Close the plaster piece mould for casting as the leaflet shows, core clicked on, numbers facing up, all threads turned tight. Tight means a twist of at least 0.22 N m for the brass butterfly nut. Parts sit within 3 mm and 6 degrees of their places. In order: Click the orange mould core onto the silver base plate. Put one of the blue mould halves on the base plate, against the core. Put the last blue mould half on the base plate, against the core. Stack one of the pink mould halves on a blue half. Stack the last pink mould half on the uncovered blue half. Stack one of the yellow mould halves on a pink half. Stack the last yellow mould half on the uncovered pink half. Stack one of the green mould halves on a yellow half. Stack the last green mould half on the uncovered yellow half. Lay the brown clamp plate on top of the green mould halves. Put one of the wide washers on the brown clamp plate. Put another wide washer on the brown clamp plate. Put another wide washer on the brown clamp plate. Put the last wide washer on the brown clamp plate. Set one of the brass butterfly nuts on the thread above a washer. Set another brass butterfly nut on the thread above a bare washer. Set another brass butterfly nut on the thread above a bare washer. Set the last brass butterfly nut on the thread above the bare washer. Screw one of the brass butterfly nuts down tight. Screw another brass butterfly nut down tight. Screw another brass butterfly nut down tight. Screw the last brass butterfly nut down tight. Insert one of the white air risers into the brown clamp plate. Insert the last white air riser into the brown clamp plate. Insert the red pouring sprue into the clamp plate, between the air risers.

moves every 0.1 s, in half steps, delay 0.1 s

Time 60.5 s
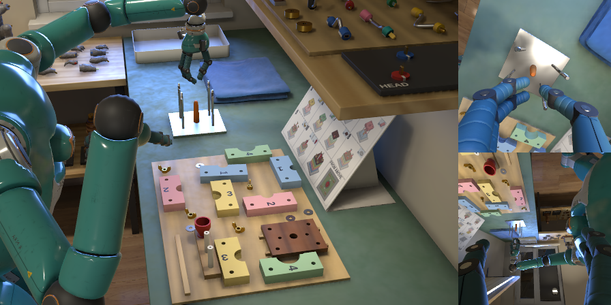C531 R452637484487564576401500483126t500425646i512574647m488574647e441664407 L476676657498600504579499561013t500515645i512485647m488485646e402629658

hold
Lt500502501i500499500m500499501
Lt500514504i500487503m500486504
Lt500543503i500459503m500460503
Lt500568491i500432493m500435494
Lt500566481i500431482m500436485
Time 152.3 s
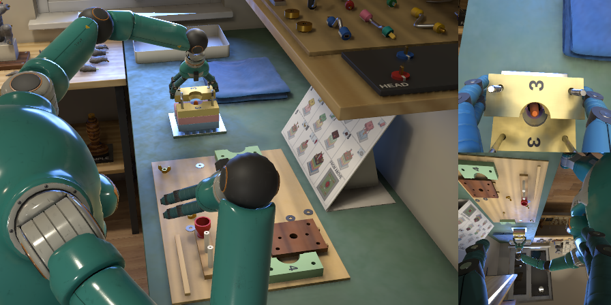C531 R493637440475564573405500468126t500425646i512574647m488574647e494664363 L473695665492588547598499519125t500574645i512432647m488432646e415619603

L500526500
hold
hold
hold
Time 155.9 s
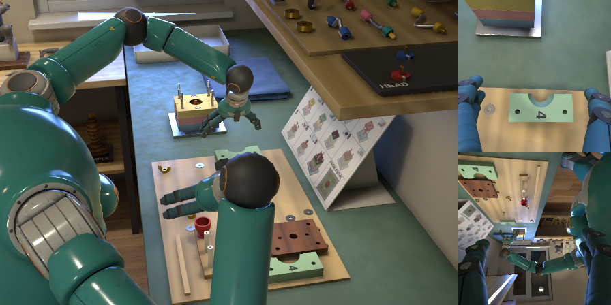C531 R493637440475564573405500468126t500425646i512574647m488574647e494664363 L505697602491587548598500518126t500580643i512421644m488421644e443615588

L521528461
L512520479
L504514491500500500500
hold
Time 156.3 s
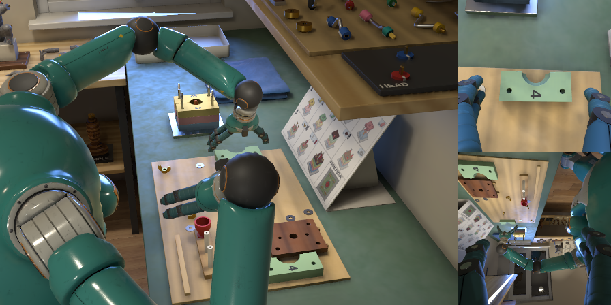C531 R493637440475564573405500468126t500425646i512574647m488574647e494664363 L508702597491587548598500518126t500580643i512421644m488421644e447618585

hold
hold
hold
L500512500500498500500
L500526500
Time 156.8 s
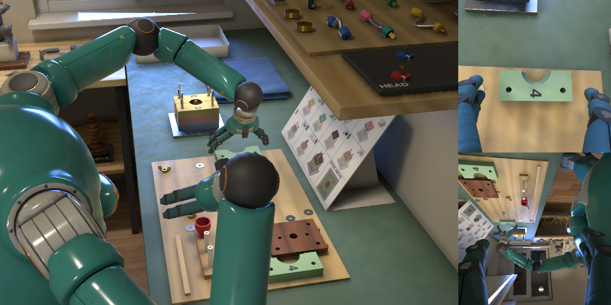C531 R493637440475564573405500468126t500425646i512574647m488574647e494664363 L508702597491587548598500518126t500580643i512421644m488421644e448619585

L501536502500496500500
L501540502
L500532500
L498520501
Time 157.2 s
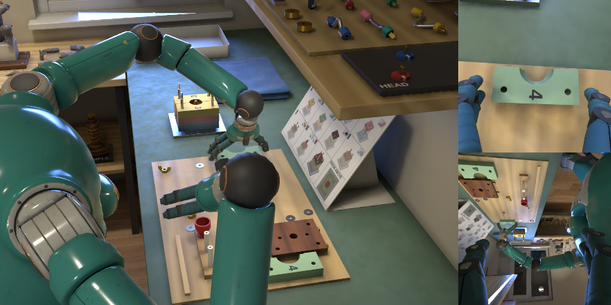C531 R493637440475564573405500468126t500425646i512574647m488574647e494664363 L508710597490587548598500521126t500580643i512421644m488421644e450624584

L500506500499500498500
hold
L500500500
Lt500494503i500505502m500504502
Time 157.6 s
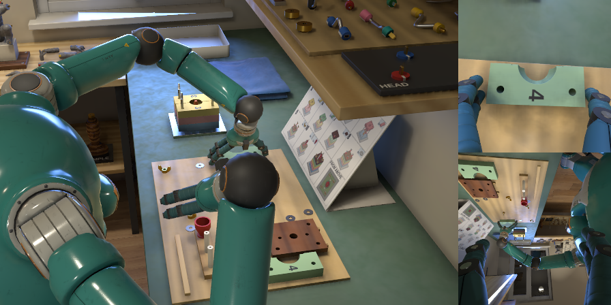C531 R493637440475564573405500468126t500425646i512574647m488574647e494664363 L508711597491588547598500520126t500580643i512421644m488421644e450624584

Lt500487503i500512503m500512503
hold
Lt500499500i500508501
Lt500500501i500506502m500505502
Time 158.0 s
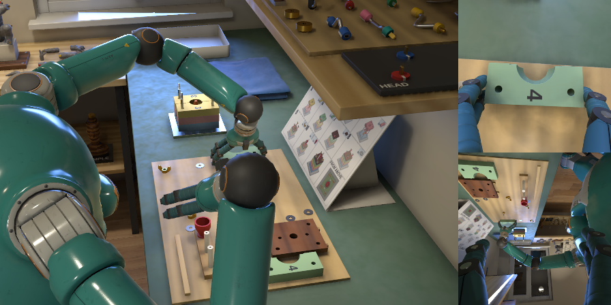C531 R493637440475564573405500468126t500425646i512574647m488574647e494664363 L508712597490588547598500520126t500573644i512429646m488429646e450624584

Lt500485506i500516505m500515505
Lt500468507i500524505m500524505
Lt500464507i500527505m500527505
L500500500t500461507i500530503m500530503
L498490501
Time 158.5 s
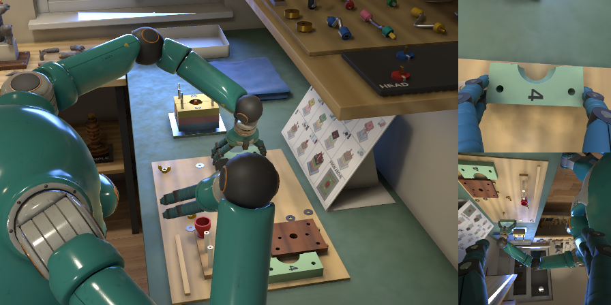C531 R493637440475564573405500468126t500425646i512574647m488574647e494664363 L508711597491588547598499520125t500573645i512431647m488431647e449624584

L496478506
L490462516
L483448529e474462515
L470442548t500463507m500529504
